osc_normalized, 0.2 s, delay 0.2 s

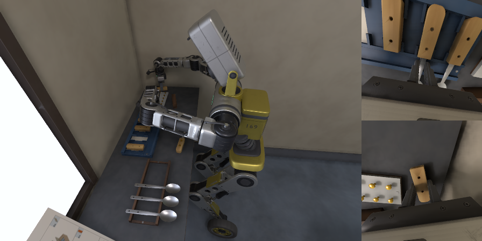R 549 -472 19, 0 0 -100, 44 -90 0, 29. L 448 -77 39, -1 0 -100, 12 -99 0, 13. Base. Camera 68 722 792, 20 -72 -66, -97 -24 -3

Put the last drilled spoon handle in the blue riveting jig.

[0.000, 0.004, 0.077, 0.000, 0.000, 0.000, 0.99, 0.008, -0.001, -0.002, 0.001, -0.003, 0.000, 0.51, 0.000, 0.000, 0.000]
